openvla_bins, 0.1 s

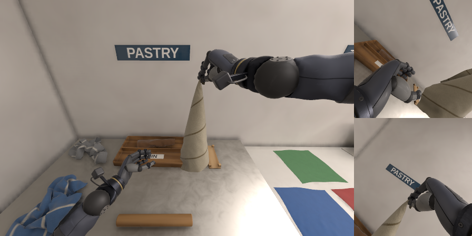R 81 -131 440, -32 20 92, -25 -96 12, 0, tips 15 40 125, 20 49 125, 8 48 126, -12 47 122, -27 49 110. L -113 165 570, 91 -20 36, 42 43 -80, 50, tips 15 -15 124, 21 -79 125, 4 -79 125, -13 -80 122, -28 -82 110. Base. Head 0 29. Camera 1507, 0 -88 -48

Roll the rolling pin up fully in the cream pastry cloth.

128 128 127 130 123 126 0 128 128 128 128 128 128 128 128 128 128 128 128 128 128 128 128 128 128 128 128 128 132 128 128 128 128 128 128 128 128 128 128 128 128 128 128 128 128 128 128 128 128
